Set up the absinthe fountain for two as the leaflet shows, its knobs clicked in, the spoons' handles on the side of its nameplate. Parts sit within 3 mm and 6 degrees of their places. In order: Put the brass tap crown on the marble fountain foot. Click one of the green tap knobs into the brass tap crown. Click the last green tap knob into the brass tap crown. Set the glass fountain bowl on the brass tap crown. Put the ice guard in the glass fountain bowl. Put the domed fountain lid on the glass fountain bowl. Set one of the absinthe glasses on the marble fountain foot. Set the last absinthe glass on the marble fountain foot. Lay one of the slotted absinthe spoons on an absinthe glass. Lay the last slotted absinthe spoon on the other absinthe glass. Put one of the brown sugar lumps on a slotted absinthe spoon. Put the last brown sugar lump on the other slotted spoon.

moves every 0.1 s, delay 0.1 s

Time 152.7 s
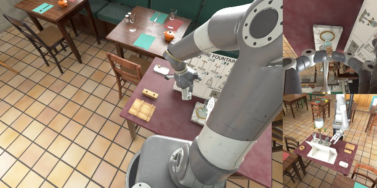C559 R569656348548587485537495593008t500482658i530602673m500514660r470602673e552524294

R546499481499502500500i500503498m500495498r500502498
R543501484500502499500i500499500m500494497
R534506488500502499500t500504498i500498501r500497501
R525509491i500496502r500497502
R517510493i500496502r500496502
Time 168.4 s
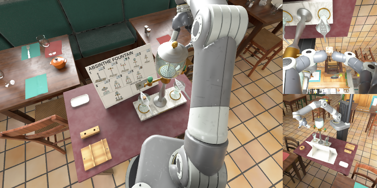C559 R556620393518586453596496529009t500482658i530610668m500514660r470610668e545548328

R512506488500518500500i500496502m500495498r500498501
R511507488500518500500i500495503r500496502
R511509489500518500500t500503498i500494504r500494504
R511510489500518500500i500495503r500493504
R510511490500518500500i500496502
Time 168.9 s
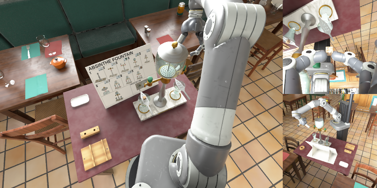C559 R562624387500586450600496494008t500482658i530604672m500514661r470605671e552545326

R508512490500518500500
R507513490500518500500
R507514490501518500500
R506516490501518500500i500499501r500498501
R505517490500518500500e511495492
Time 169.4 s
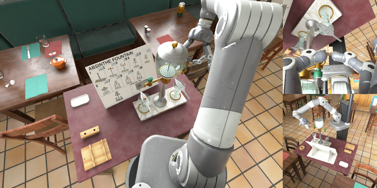C559 R566632381483586453591496460008t500482658i530601673m500514661r470601673e557543322

R503517491500518500500
R502518491501518500500
R500520490501518500500
R499521490500518500500
R498521491500519500500
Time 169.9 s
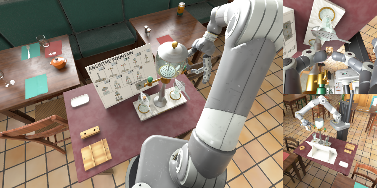C559 R566643376468586461572496431008t500482658i530600674m500514661r470600674e561540319

R495522491501518500500
R492522490501516500500
R490521491500514500500
R489518492500510500500
R489515493501506500500
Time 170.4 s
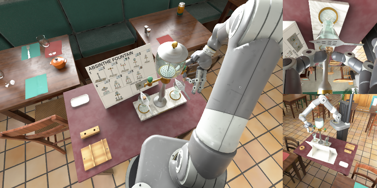C559 R562655371457586473547495412008t500482658i530600674m500514661r470600674e561538316

R489512494
R490510495t500503499i500501499m500495497r500501499
R494505498t500502499i500504498m500496498r500504498
R498501499i500506496r500507496
Ri500507496r500507496
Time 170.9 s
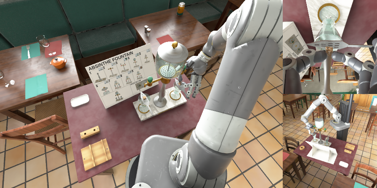C559 R558660369456586475544496410008t500482658i530602673m500514661r470602673e560538315

R500500500i500506497r500506497
hold
R500503501499500499500
R500505501i500501499r500501499
R500505501
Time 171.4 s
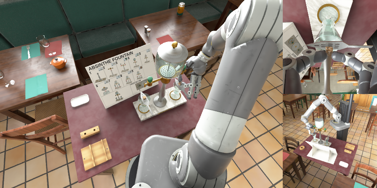C559 R557661369457586474544495410008t500482658i530609669m500514661r470609669e560538316

R500504500
hold
hold
Rt500501499m500497498
Rt500501500m500499500
Rt500499500m500501500
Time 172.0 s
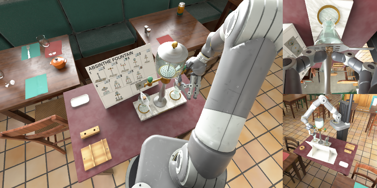C559 R557662369457587474544495410008t500482658i530610668m500514660r470610668e560539317

Rt500498500m500503500
Rt500496500m500504500
Rt500495500m500505500
Rt500488501i500507495m500512500r500507495
Rt500486501i500510492m500515500r500511492
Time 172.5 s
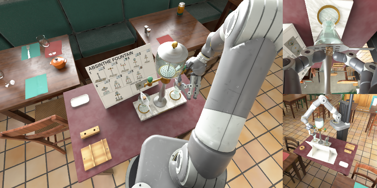C559 R557663369457587474544495410015t500479658i530610668m500517660r470610668e560539317

Ri500511492r500511492
Ri500508494r500508494
R501499500i500505496r500504496
R504494502t500499500r500502498
R508489504t500500499i500501499r500501499
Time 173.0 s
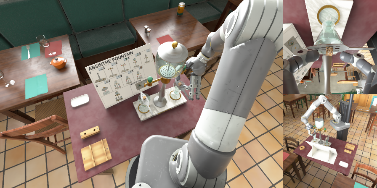C559 R558662369457587474544495410043t500465659i530624658m500532660r470624658e560539317

R515487505i500502498
R523487505r500505496
R530490506i500503497
R535494506r500502498
R535496505
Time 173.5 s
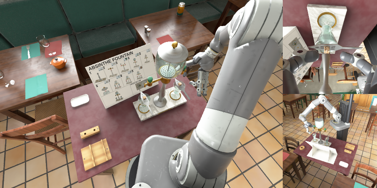C559 R568656372457587474544495410043t500465658i530622659m500532660r470624657e563539317

R532496504
R524496503
R515498502
R507499501
hold
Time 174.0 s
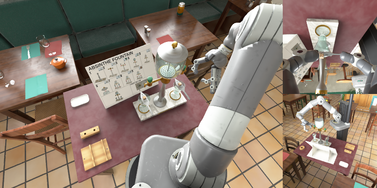C559 R582654374457586474544495410043t500465658i530622659m500532660r470625657e569544319

hold
hold
hold
hold
hold
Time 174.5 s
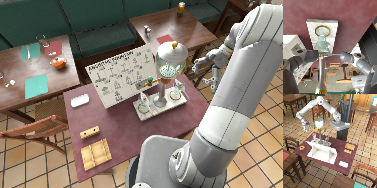C559 R583654375457587474544495410043t500465658i530622659m500532660r470625657e570544319

hold
hold
hold
hold
hold
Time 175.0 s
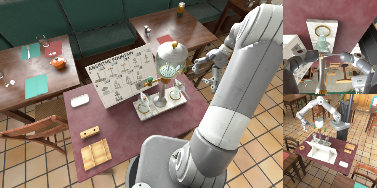C559 R583654375457587474544495410043t500465658i530622659m500532660r470625657e570544319

done
